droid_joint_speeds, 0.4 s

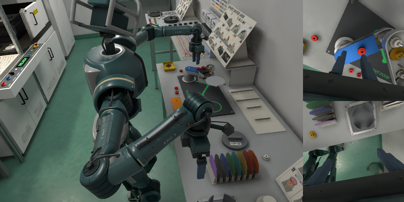R joints 98 99 -74 121 101 -111 24, 284 -445 263, 0 0 -100, -1 -100 0, 110. L joints 81 62 -79 81 -94 93 -144, 501 415 144, 0 0 -100, 30 -95 0, 34. Torso joints 443. Base. Camera 157 -886 837, 2 80 -60, 99 -8 -9

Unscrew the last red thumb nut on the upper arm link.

[0.00, 0.00, 0.00, 0.00, 0.00, 0.00, 0.00, 0.00, 0.03, -0.11, 0.01, -0.02, 0.00, 0.04, -0.51, 0.69, 0.000, 0.000, 0.000, 0.000]
